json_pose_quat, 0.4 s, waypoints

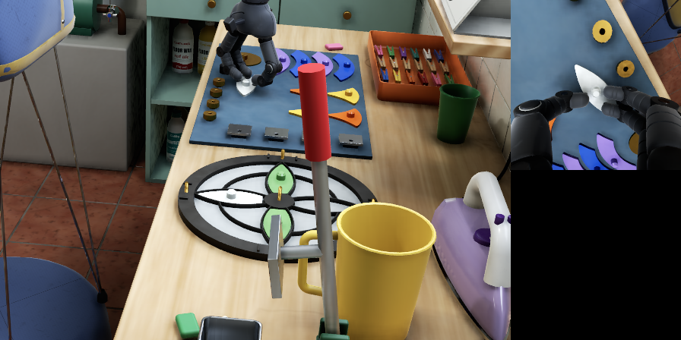R 583 86 861, 0 0 -100, -84 54 0, 20, tips 0 -22 159, 15 20 160, -15 20 160. Base. Camera 869 -1579 1522, -14 88 -46, 98 19 7
{"arm": {"position": [0.583, 0.086, 0.861], "rotation": [0.000, 0.478, -0.878, -0.001], "gripper": 0.020, "thumb": [0.000, -0.022, 0.159], "index": [0.015, 0.020, 0.160], "middle": [-0.015, 0.020, 0.160]}, "base": [0.000, 0.000, 0.000]}

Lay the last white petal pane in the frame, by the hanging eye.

{"arm": {"position": [0.583, 0.087, 0.857], "rotation": [0.000, 0.478, -0.878, -0.002], "thumb": [0.000, -0.023, 0.158]}}
